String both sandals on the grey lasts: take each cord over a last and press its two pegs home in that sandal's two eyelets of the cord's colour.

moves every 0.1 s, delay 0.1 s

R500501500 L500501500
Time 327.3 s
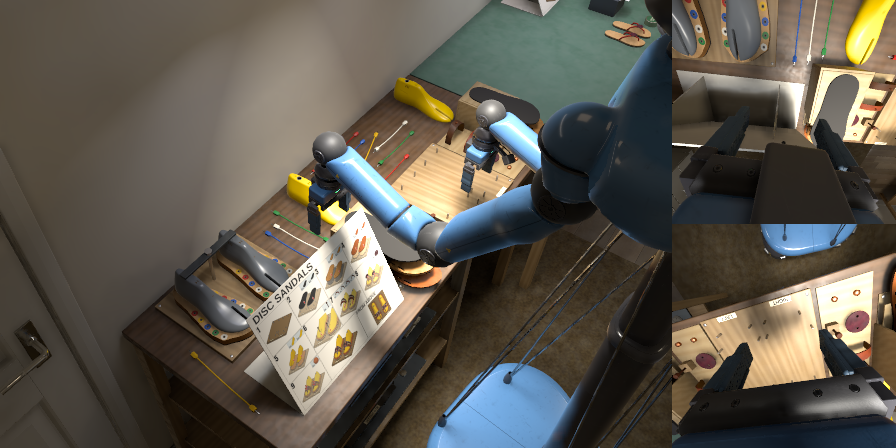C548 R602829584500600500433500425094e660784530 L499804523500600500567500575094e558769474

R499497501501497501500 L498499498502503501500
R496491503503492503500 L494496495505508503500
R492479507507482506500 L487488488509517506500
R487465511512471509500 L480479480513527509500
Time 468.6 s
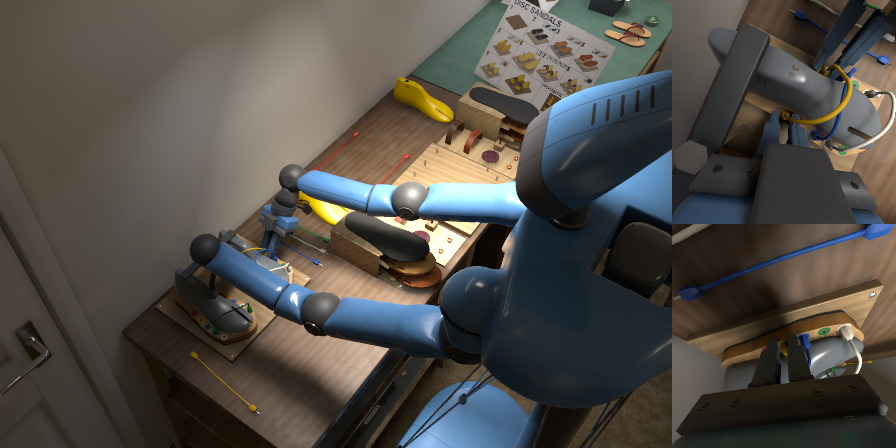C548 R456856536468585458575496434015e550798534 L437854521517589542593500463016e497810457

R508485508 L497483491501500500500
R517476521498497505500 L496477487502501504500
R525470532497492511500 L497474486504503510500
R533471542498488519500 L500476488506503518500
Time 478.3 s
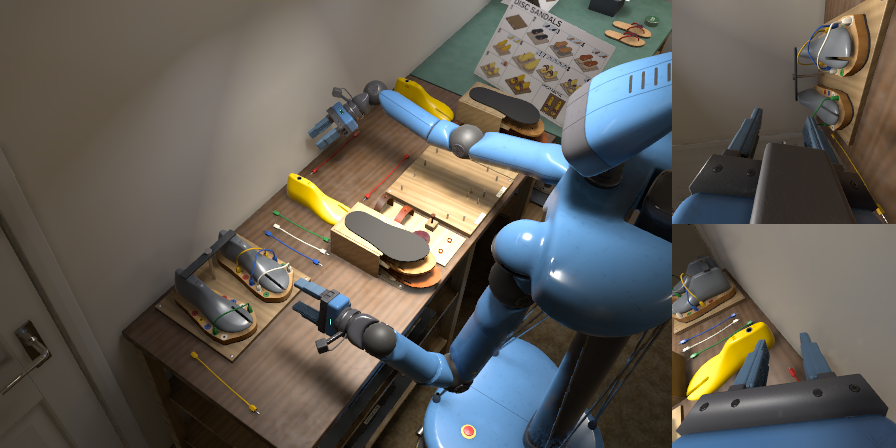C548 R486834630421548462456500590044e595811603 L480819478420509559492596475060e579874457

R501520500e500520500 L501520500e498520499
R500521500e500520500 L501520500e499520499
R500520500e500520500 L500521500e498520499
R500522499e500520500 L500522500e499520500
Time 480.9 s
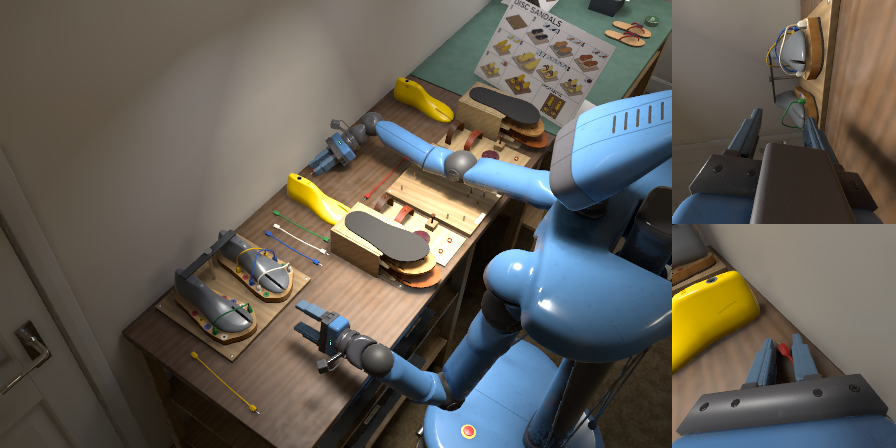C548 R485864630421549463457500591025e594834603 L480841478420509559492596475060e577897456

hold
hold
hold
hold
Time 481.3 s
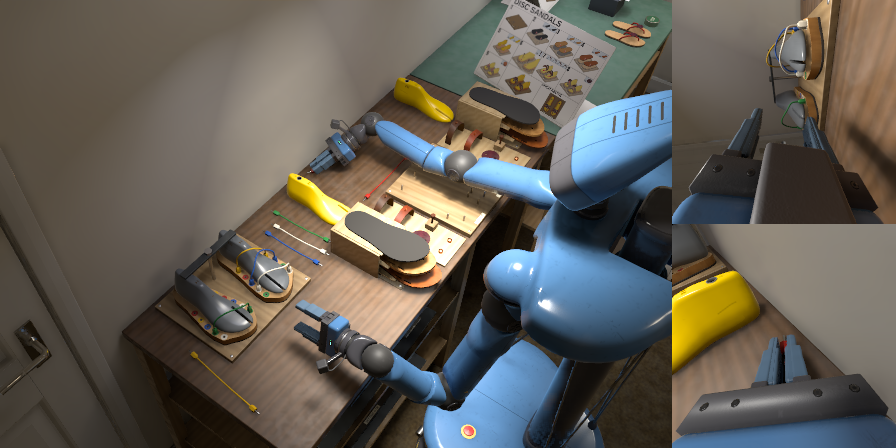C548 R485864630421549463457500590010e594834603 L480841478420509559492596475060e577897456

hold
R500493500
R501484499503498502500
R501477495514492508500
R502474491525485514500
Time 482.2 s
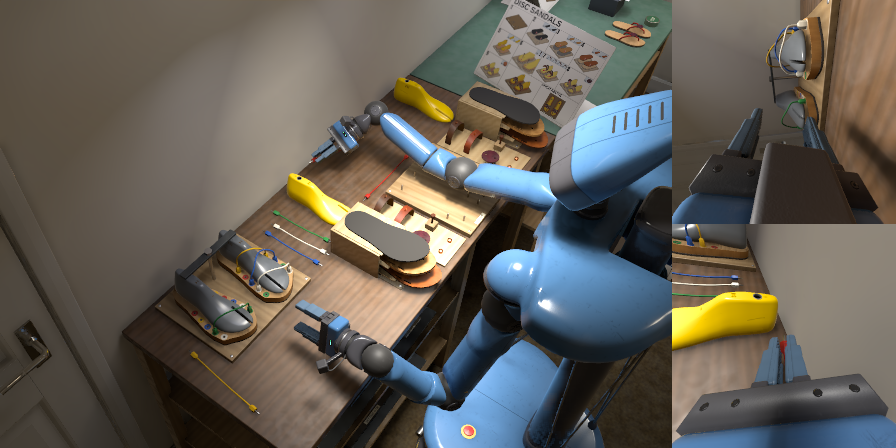C548 R487846624421545459440452564010e595839601 L480841478420509559491596474060e577897456

R517458485531470509500
R519456491535473501500
R519451495538478492500
R517447495539483485500
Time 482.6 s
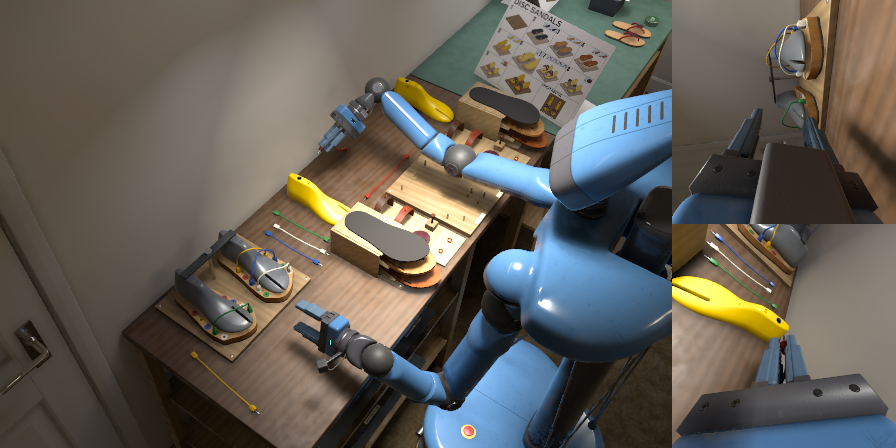C548 R494828618434556450434425504010e592826603 L480841478420509559491596474060e577897456

R512444485538488482500
R506446471537491483500 L500502499
R501454458538492484500
R499462450539491485500
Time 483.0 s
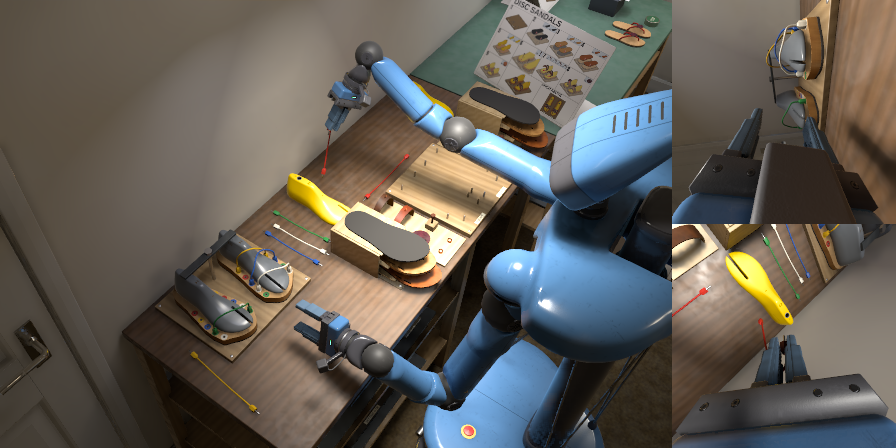C548 R499804611460589481424455453010e584792591 L480841478420509559491596474060e577897456

R500466450541488486500
R502467455541484487500
R501474461536478486500
R499485466530472483500
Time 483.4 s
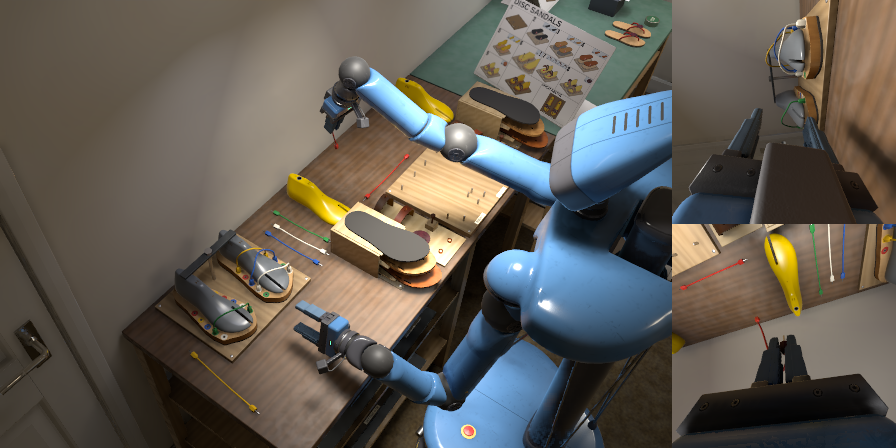C548 R500788590477592532432508427010e579778562 L480841477420509559491596474060e577897456

R494503470523466480500
R489519472517463479500
R483531475512461480500
R479536478510460482500
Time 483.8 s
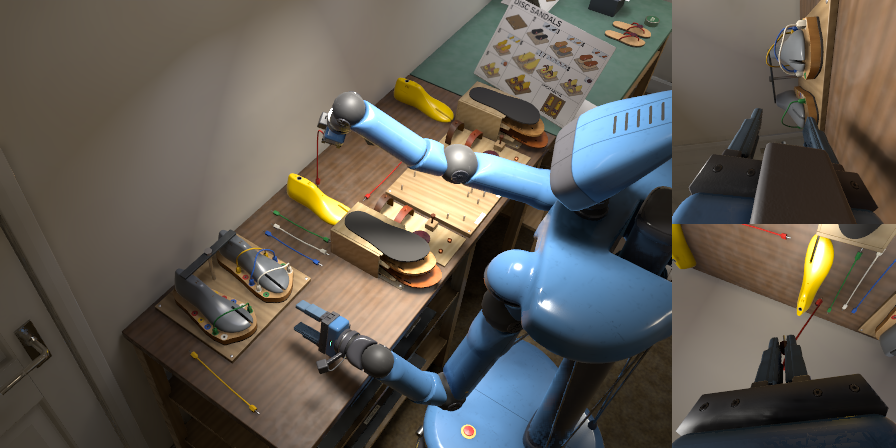C548 R497787577479582554481550416010e577783547 L480841478420509559491596474060e577897457

R473535481510458486500
R469532483509458491500
R471525487508464494500
R476518490508472497500
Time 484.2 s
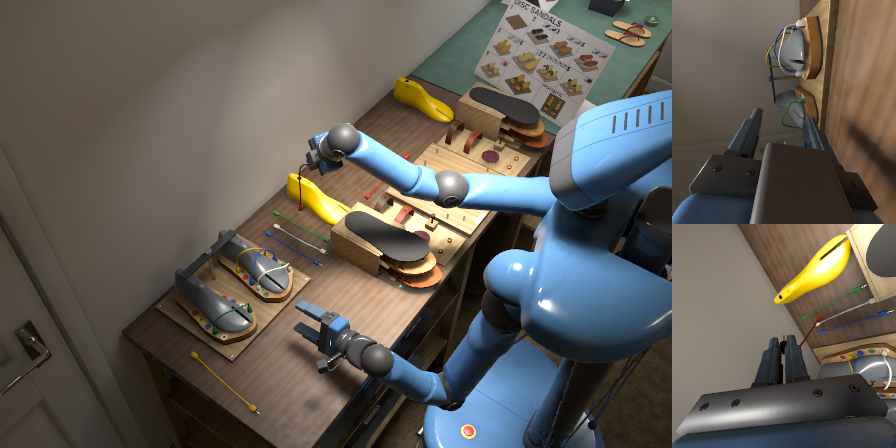C548 R486802568464580549543560433010e573799543 L480841478420509559491596474060e577897456

R485511493506482499500
R492507496503490500500
R496503498501495500500
R498502499501497500500
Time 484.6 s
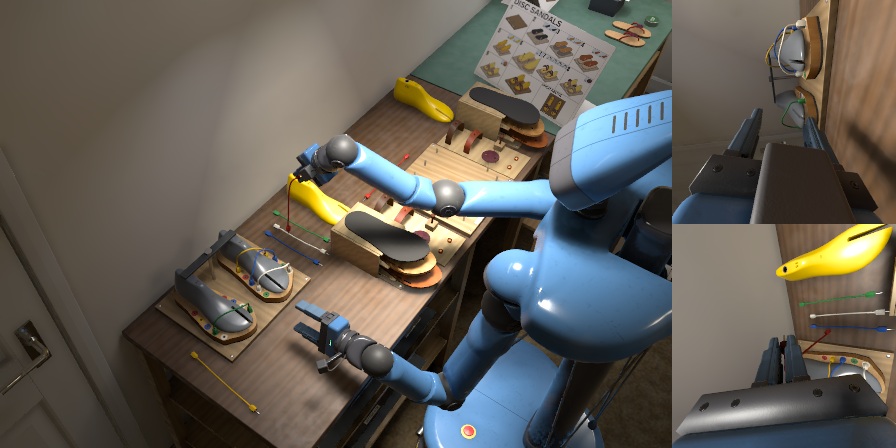C548 R478807564453577543562564454010e573806543 L480841478420509559491596474060e577897456

hold
hold
hold
hold
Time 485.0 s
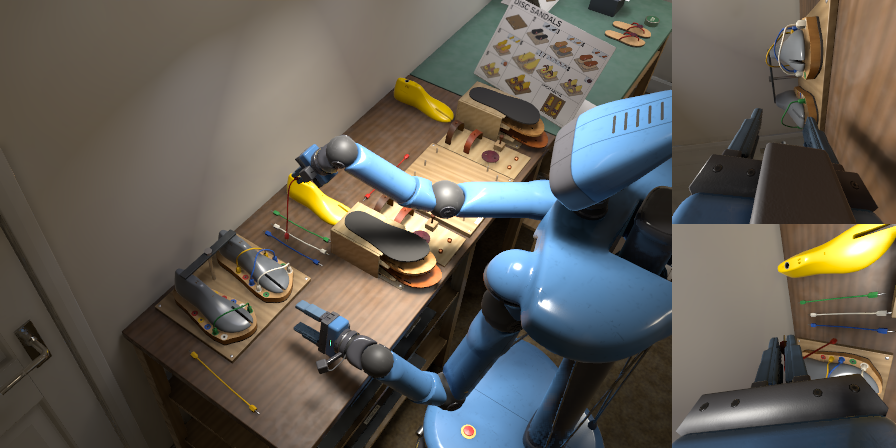C548 R478807564452576542563564457010e573807543 L480841478420509559491596474060e577897456

hold
R500498500e500495500 L500498501e499496500
R500492500e500490500 L500492500e499491500
R501486500e500484500 L501486500e499484499
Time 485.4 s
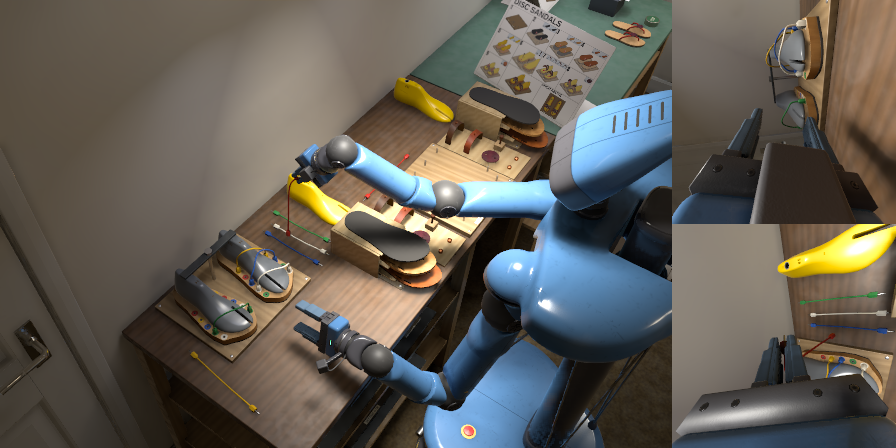C548 R478807564452577543563564457010e573806543 L480840478420509559491596474060e577897457

R501481500e500480500 L501481500e498481499
R501476500e500474500 L501476500e495479498
R501477500e500474500 L500477500e495479498
R500480500e500478500 L500480500e497480499
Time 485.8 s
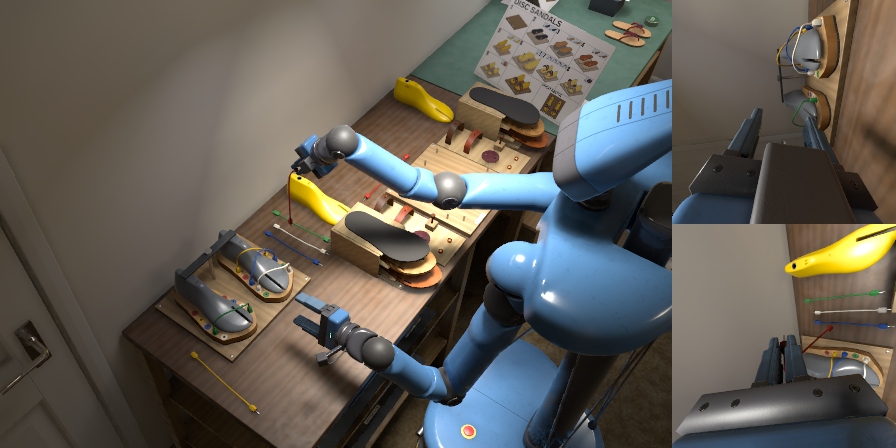C548 R478798564452576543563564457010e573797543 L480832478420509559491596474060e576889456

R500483500e500481500 L500483500e500481500
R500482500e500480500 L500483500e500480500
R501483500e500481500 L500483500e500480500
R501482500e500480500 L501482500e499480499
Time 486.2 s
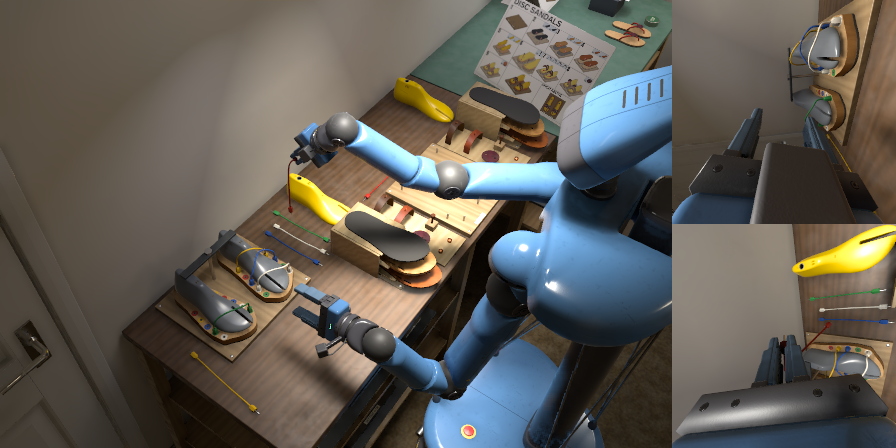C548 R478789564452577543563564456010e573788543 L480823478420509559491596474060e576880456

R500482500e500481500 L501483500e499481500
R500483500e500481500 L500483500e500481500
R500483500e500481500 L500483500e500480500
R501482500e500480500 L500482500e499480500
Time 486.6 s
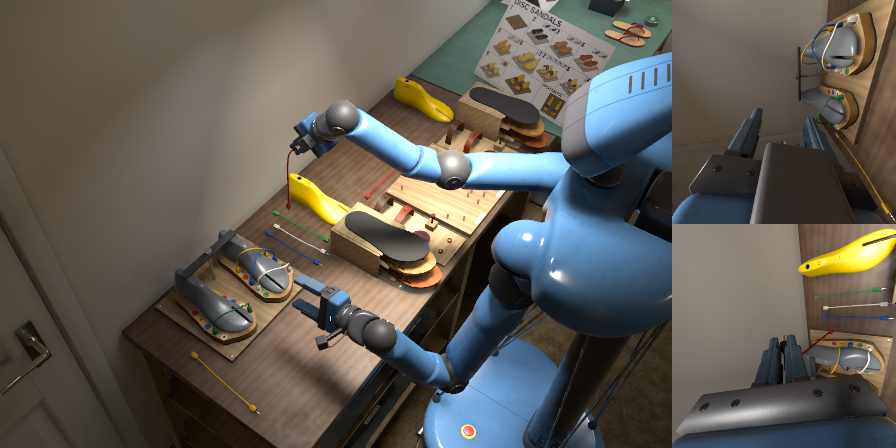C548 R478781564452577543563564456010e573780543 L480815478420509559491596474060e576872456

R501481500e500479500 L500481500e498480499
R500481500e500480500 L500481500e498480499
R500482500e500480500 L501482500e499480500
R500483500e500481500 L501483500e500481500
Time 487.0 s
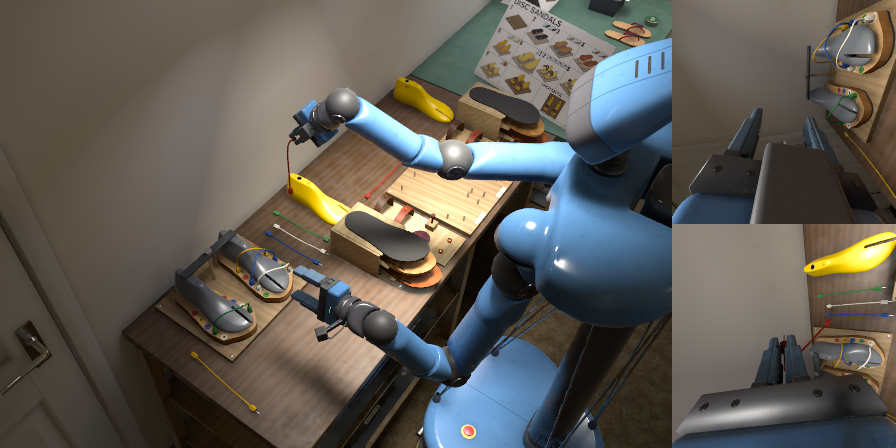C548 R478772564452576543563564457010e573772543 L480806478420509559491596474060e576864456

R501485500e500484500 L500485500e502481500
R501489500e500488500 L500490500e505483501
L501496500e504490501
hold
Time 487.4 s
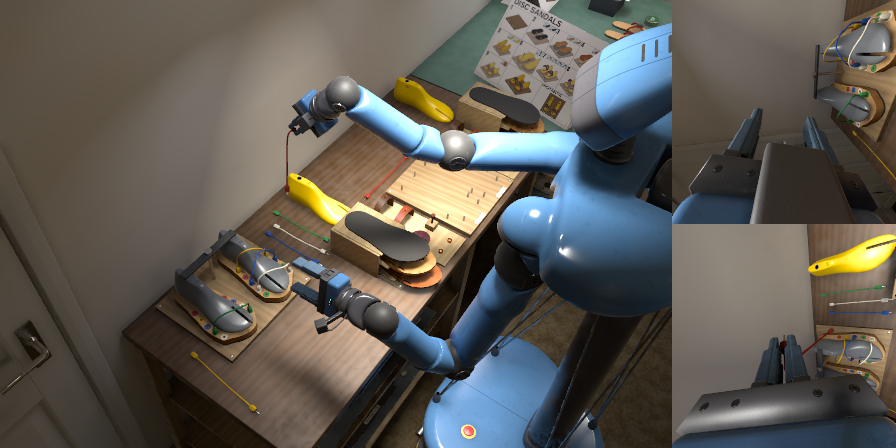C548 R478765564452576542563564456010e573765543 L480799478420509559491596474060e577856456

hold
hold
L500500500
hold
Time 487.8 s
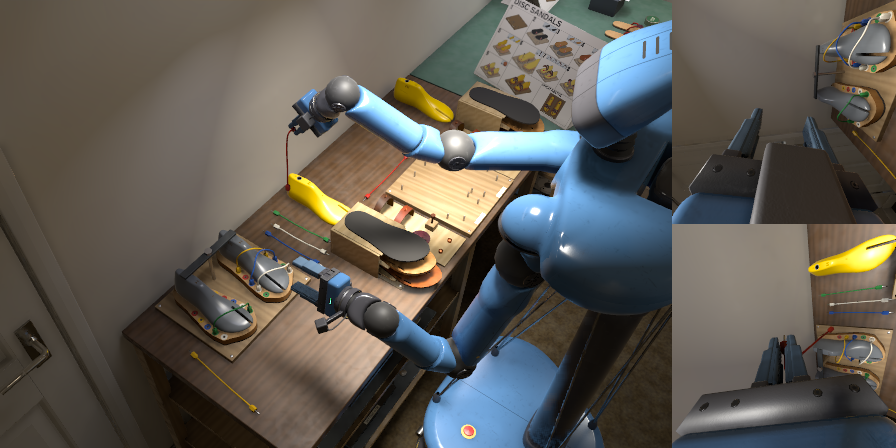C548 R478766564452577543563564457010e573765543 L480799478420509559491596474060e578855457

hold
B500501500
B500505500
B500511500
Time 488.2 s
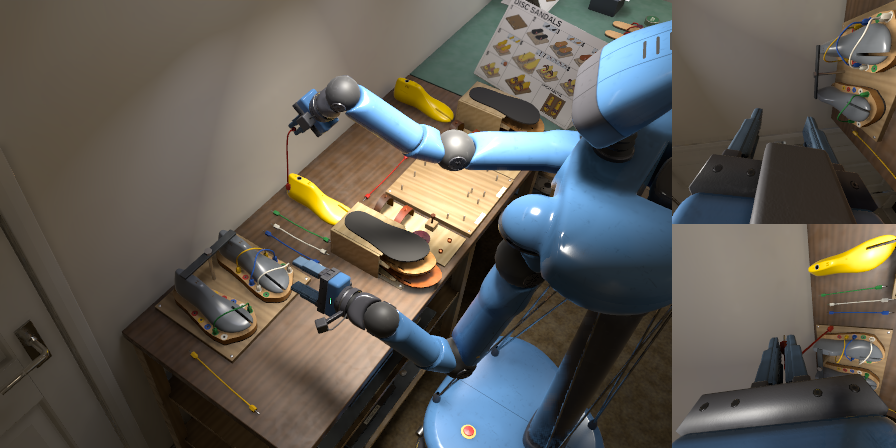C548 R478765564452576542563564456010e573765543 L480799478420509559491596474060e578855456

B500518500
B500523500
B500529500
B500534500
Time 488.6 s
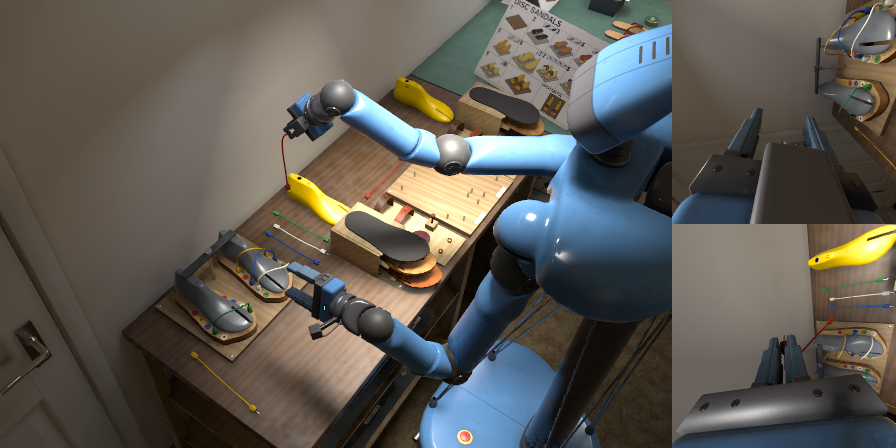C548 R474765559451576542563564456010e569765538 L476799472420509559491596474060e573855451

B500539500
B500542500
B500546500
B500549500
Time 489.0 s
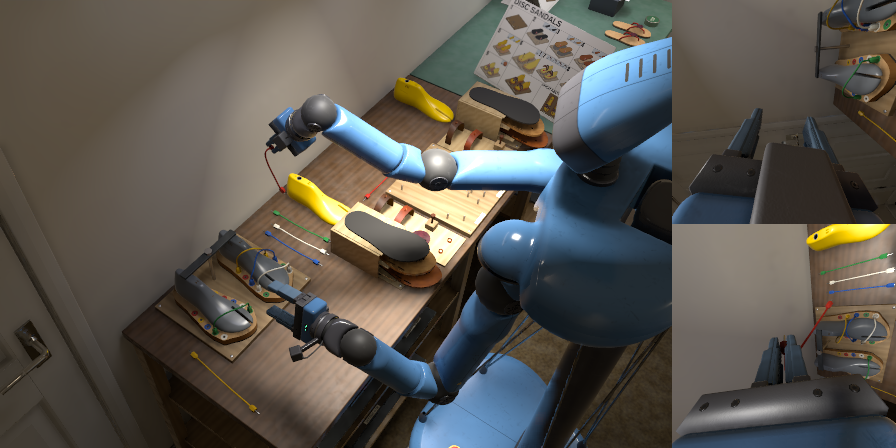C548 R464765545452576542563564456010e559765524 L466799459420509559491596474060e563855437

B500552500
B500554500
B500555500
B500556500
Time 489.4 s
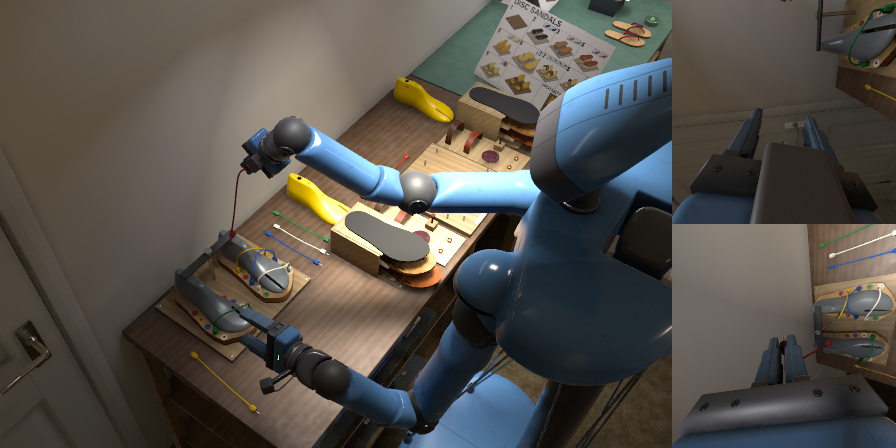C548 R450765526452576542563564456010e545765506 L453799440420509559491596474060e550855419

B500556500
B500555500
B500554500
B500552500
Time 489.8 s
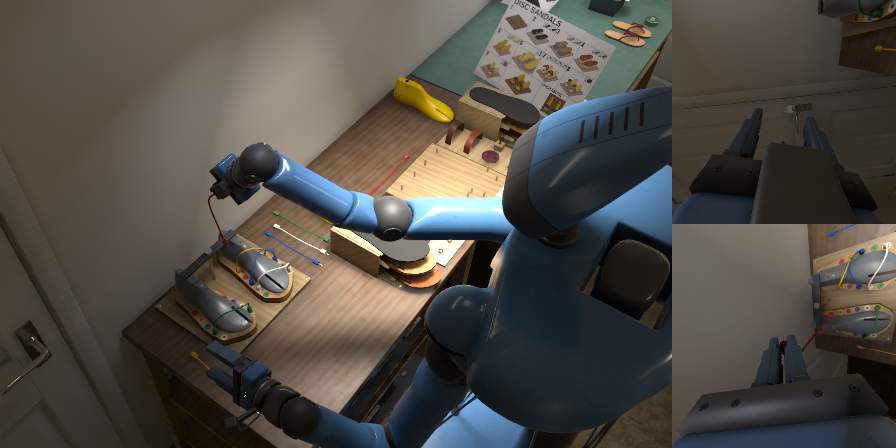C548 R435765506452576543563564457010e531765486 L438799420420509559491596474060e535855399

B500549500
B500546501
B500542500
B500538500
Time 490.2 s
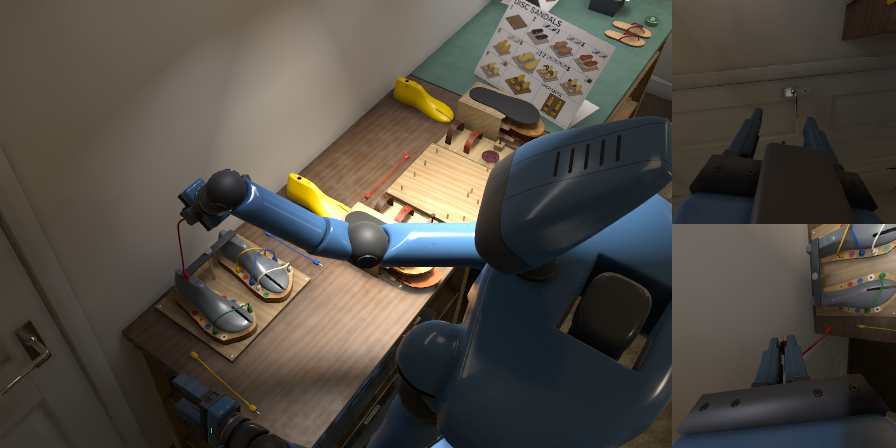C548 R422765488452576543563564457010e517765468 L425799402420509559491596474060e522855381

B500533500
B500528500
B500523500
B500517500
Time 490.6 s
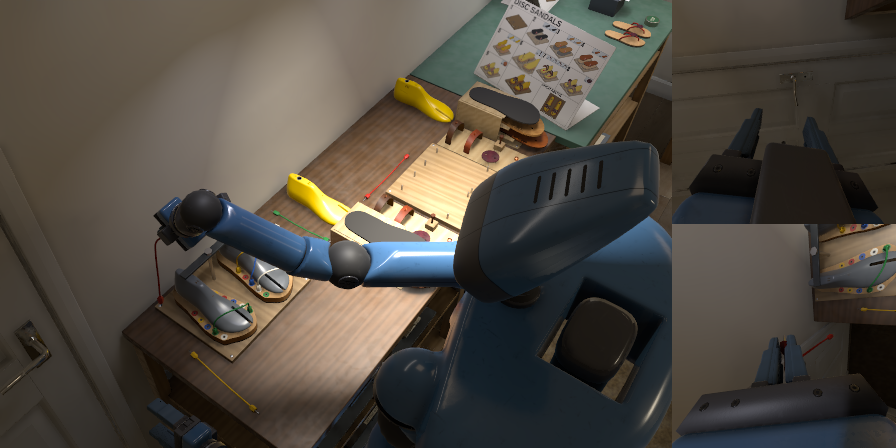C548 R413765476452576543563564457010e508765456 L416799390420509559491596474060e513855369

B500511500
hold
hold
hold
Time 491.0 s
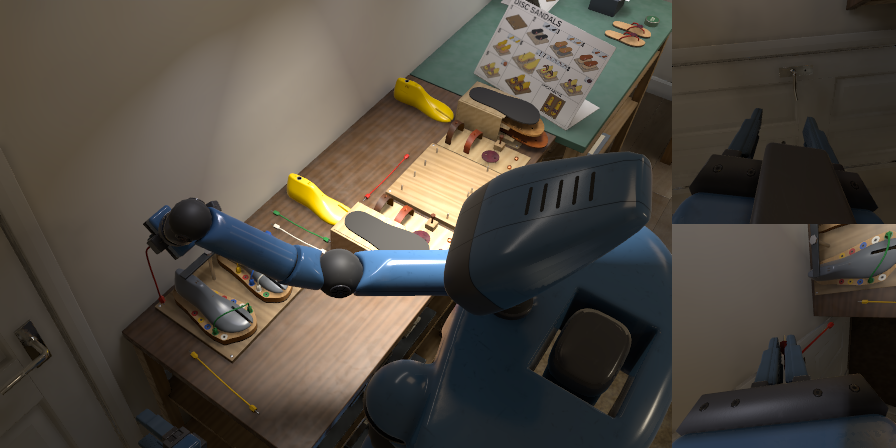C548 R410765472452576543563564457010e505765452 L412799386420509559491596474060e510855365

hold
hold
hold
hold
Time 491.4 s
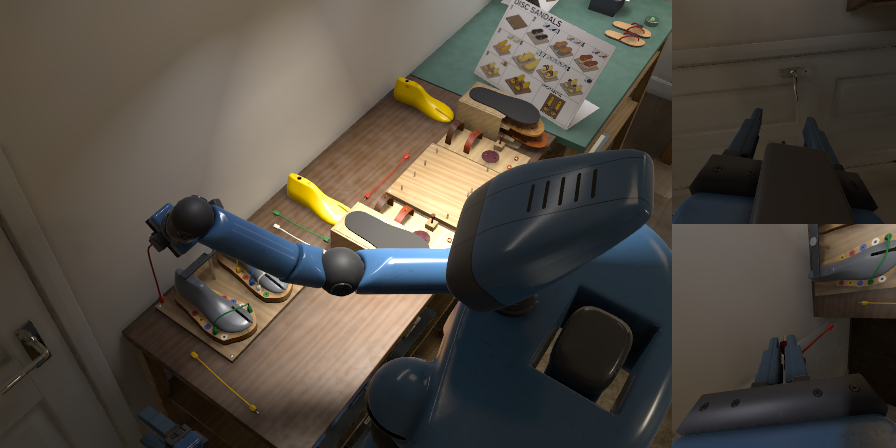C548 R411765473452576542563564456010e506765452 L413799386420509559491596474060e510855365

hold
hold
hold
hold
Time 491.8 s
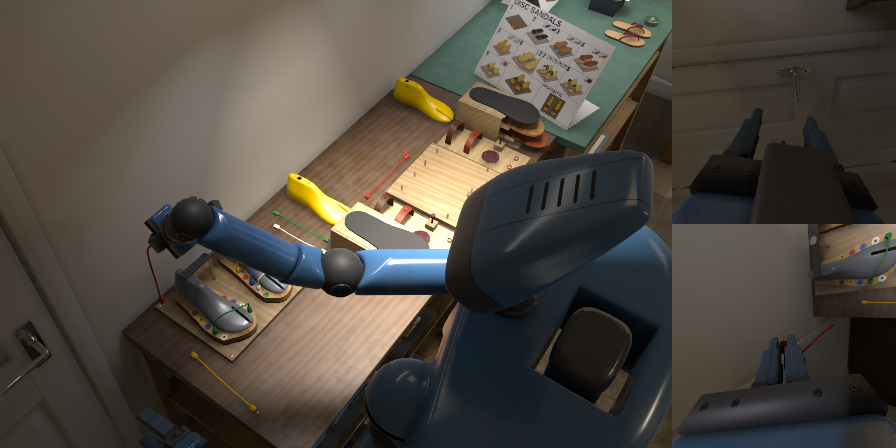C548 R410765472452576542563564457010e505765452 L413799386420509559491596474060e510855365

hold
R500505501500498499500 L500506507502502496500
R500510502499496498500 L499513516503504490500
R499519504499492498500 L498523530505506480500
